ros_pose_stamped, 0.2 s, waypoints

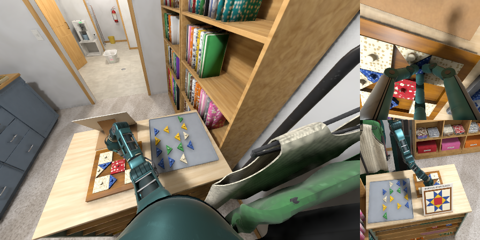R 499 357 880, 0 0 -100, 2 -100 0, 9, tips 0 -12 152, 12 7 152, -11 6 152. Base. Camera 110 -2 1571, 69 -1 -72, -2 -100 0
pose: {position: {x: 0.4994, y: 0.3570, z: 0.8798}, orientation: {x: -1.000, y: -0.012, z: 0.001, w: 0.001}}
gripper: {position: 0.0089}
thumb: {thumb_x: 0.0000, thumb_y: -0.0118, thumb_z: 0.1517}
index: {index_x: 0.0119, index_y: 0.0068, index_z: 0.1519}
middle: {middle_x: -0.0111, middle_y: 0.0064, middle_z: 0.1519}
base: {forward: 0.0000, left: 0.0000, turn_left: 0.000}

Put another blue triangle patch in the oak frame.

pose: {position: {x: 0.4994, y: 0.3571, z: 0.8814}, orientation: {x: -1.000, y: -0.012, z: 0.001, w: 0.001}}
gripper: {position: 0.0122}
thumb: {thumb_x: 0.0000, thumb_y: -0.0139, thumb_z: 0.1520}
index: {index_x: 0.0130, index_y: 0.0074, index_z: 0.1520}
middle: {middle_x: -0.0122, middle_y: 0.0070, middle_z: 0.1519}
base: {forward: 0.0001, left: 0.0000, turn_left: 0.000}
